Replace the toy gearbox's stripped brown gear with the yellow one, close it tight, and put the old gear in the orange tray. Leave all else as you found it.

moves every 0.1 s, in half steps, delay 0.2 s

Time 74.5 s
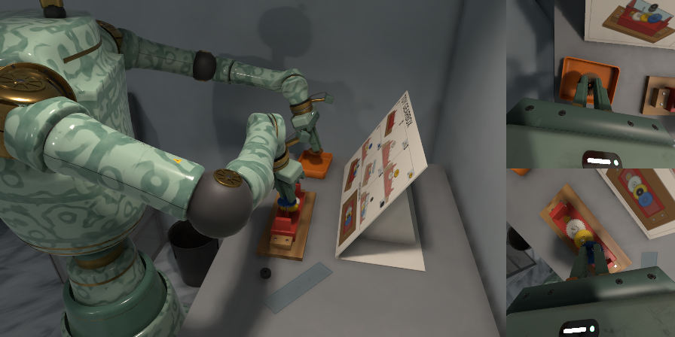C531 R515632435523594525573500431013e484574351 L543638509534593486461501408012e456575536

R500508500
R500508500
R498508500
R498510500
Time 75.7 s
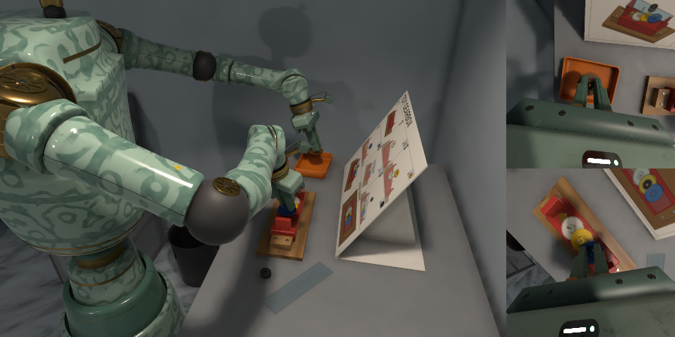C531 R515639435523594525573500431013e483577352 L543638509534593486461501408012e456575536

R500502500
hold
hold
R500500500500500500515
hold
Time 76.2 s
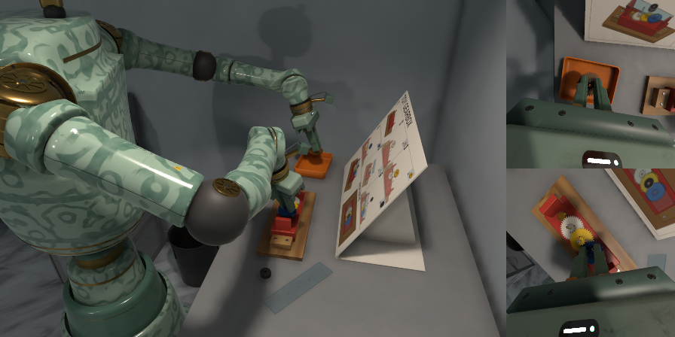C531 R515639435523594525573500431013e483577352 L543638509534593486461501408012e456575536

hold
R498498500
R498496500
R498490500
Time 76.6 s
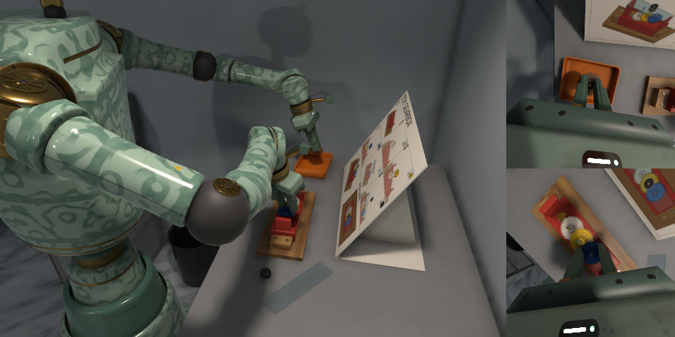C531 R515639435523594525573500431028e483577352 L543638509534593486461501408012e456575536

R500474500
R499460496498500500508
R500464482498504500500
R501476463500506500508
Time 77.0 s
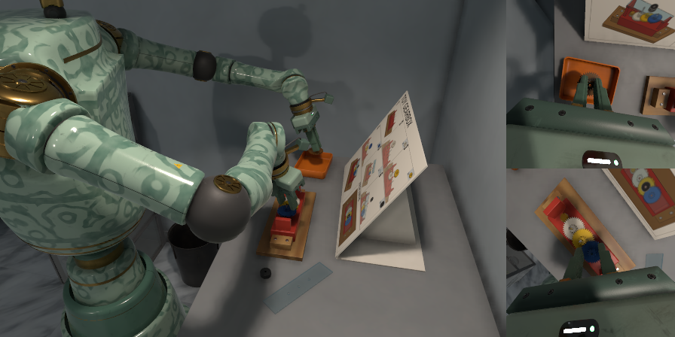C531 R515634435523594525573500431036e484574352 L543638509534593486461501408012e456575536

R505484440500506500500
R505490420500506502507
R503504410500506502500
R502518408498506500508
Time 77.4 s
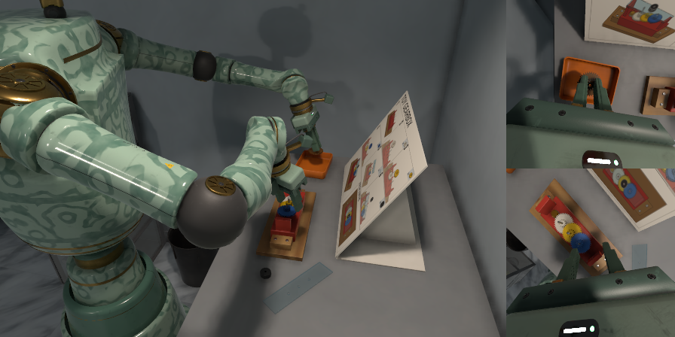C531 R516630422524594523569500428051e481571341 L543638509534593486461500408012e456575536

R505532409498508500500
R504542414498508502500
R502550418500506502500
R504552424500506500500
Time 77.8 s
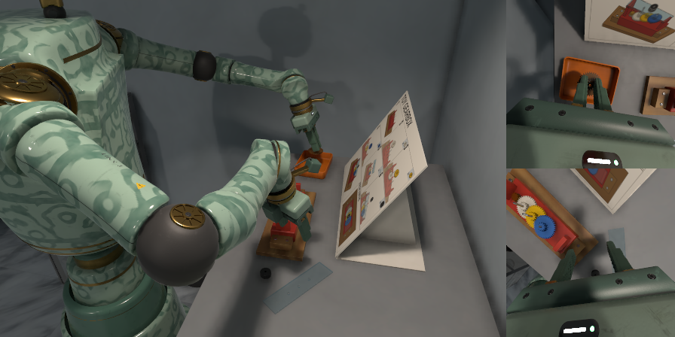C531 R517637402525595521565500424059e473571326 L543638509534593486461501408012e456575536

R504544436498508500500
R501534451498506500500
R501518473
hold
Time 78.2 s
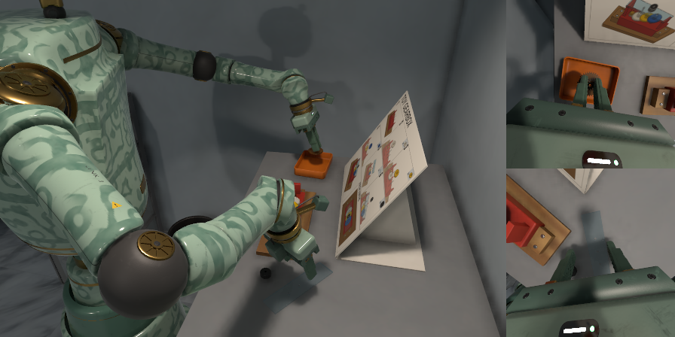C531 R518647388525595520562500421059e466573320 L543638509534593486461501408012e456575536

hold
hold
R498512502500502500500
R498524502
R498526502
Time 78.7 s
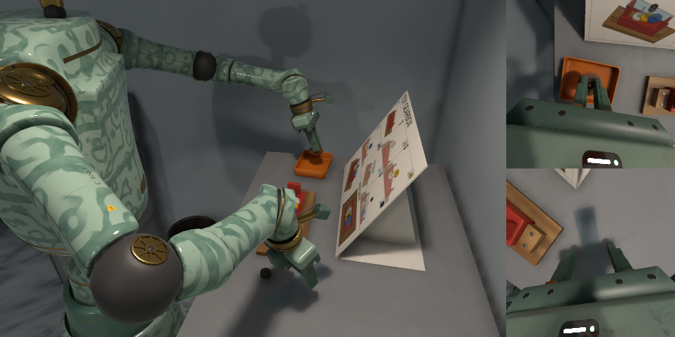C531 R518648387525595520561500421059e465574320 L543638509534593486461501408012e456575536

R498522500
R500518498
R500514500
hold
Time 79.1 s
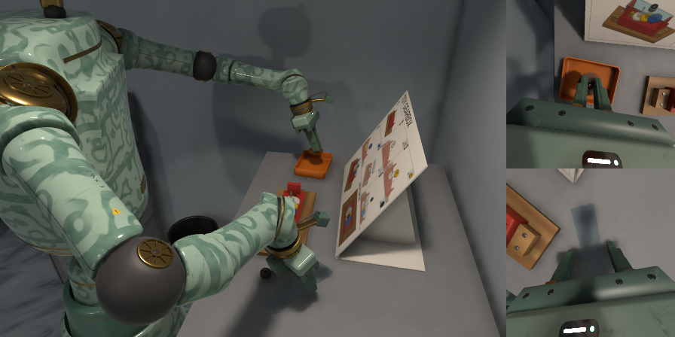C531 R518653387525595519561500421059e465576321 L543638509534593486461501408012e456575536

hold
R498498500502500498460
R498498500502500498460
R500500500500500500460
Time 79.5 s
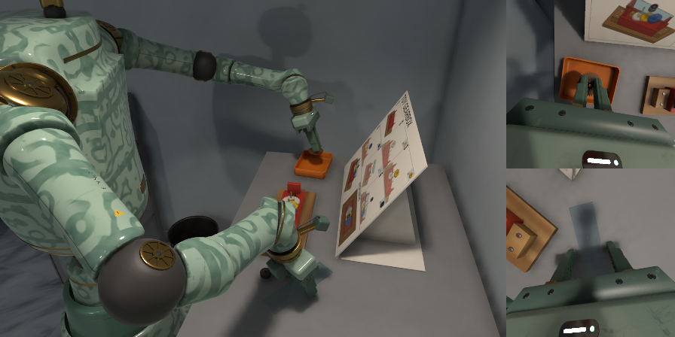C531 R518655388526595520561500421059e465577321 L543638509534593486461501408012e456575536

R500500500500500500490
R500498500500500500490
R500498498500500500490
hold
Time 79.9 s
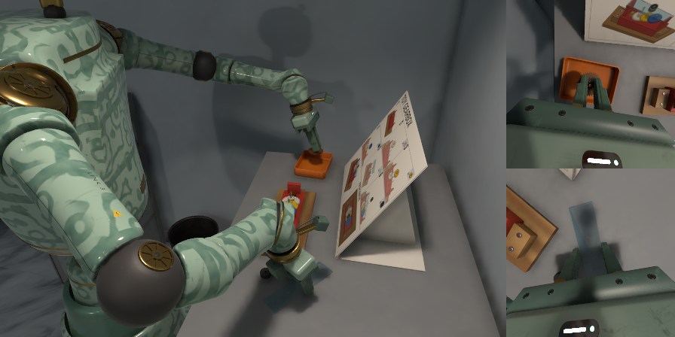C531 R518655388526595520561500421039e465577321 L543638509534593486461501408012e456575536

R498500500
hold
hold
hold
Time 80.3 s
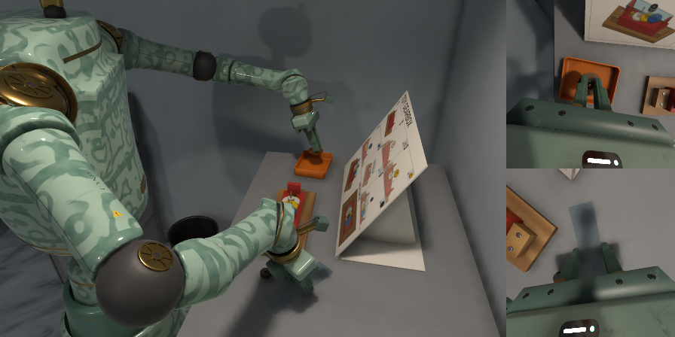C531 R518655387526594520561500421039e465577321 L543638509534593486461501408012e456575536

R500486500
R500472502500498500500
R498462513500490500500
R497458525500480500500
R498444541500476500500
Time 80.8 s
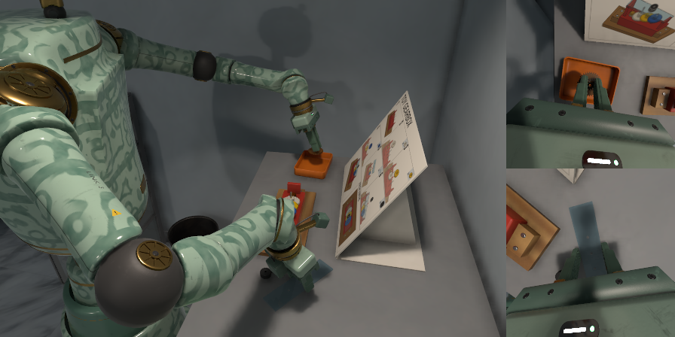C531 R518651388526594520562500422039e466574320 L543638509534593486461501408012e456575536

R498430553500476502500
R498424562500476502500
R499426567500476500500
R499436578500476500500
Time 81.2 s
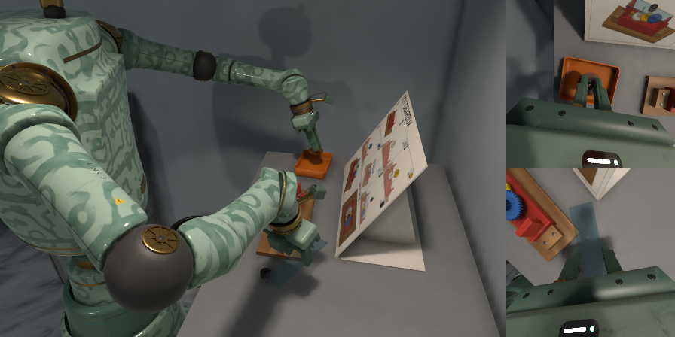C531 R517638398521594525575500434039e471570324 L543638509534593486461501408012e456575536

R496452586500476500500
R498476594500476500500
R499500598500476500500
R497516598500476500500
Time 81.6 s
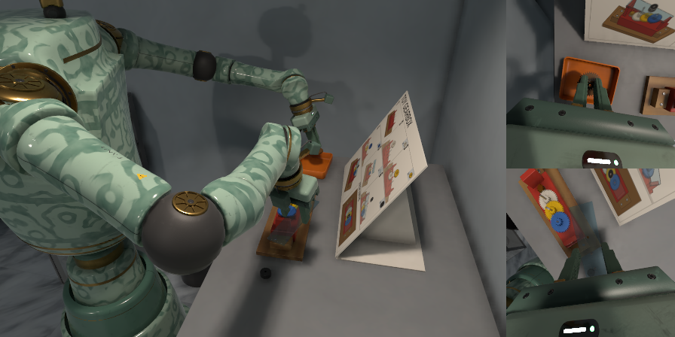C531 R517626416517595528586500449039e480567336 L543638509534593487461501408012e456575536

R496522595502478498500
R497522580502478498500
R498518562502478498500
R498510533502486500500
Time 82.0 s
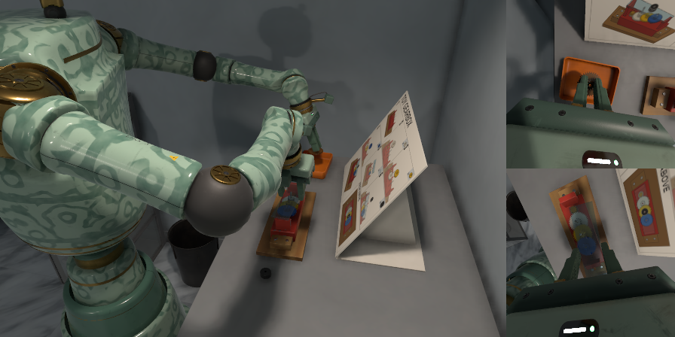C531 R516629437511595530594500465039e486572354 L543638509534593486461501408012e456575536

hold
hold
hold
hold
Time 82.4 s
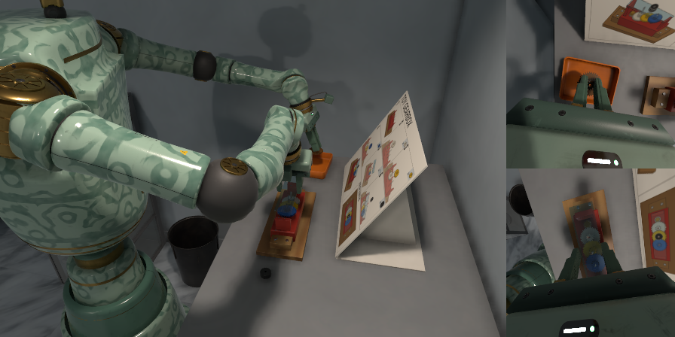C531 R516631443508594532596500473039e486573358 L543638509534593486461501408012e456575536

hold
R500502498
R500506498498500498500
R498508498
R498510500
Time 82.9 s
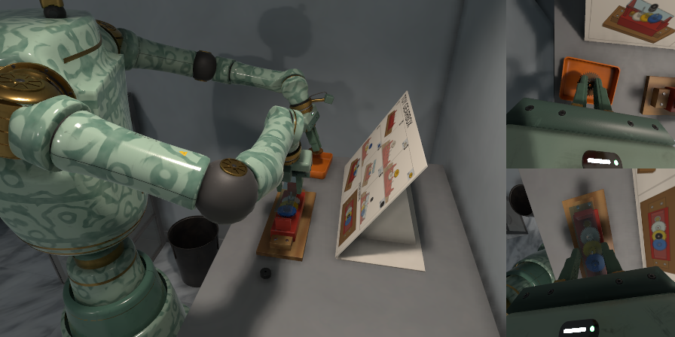C531 R516632443509595531596500473039e486573358 L543638509534593486461501408012e456575536

R498508498502500500500
R498506498506500499500
R500506498506500499500
R499506496506500499500
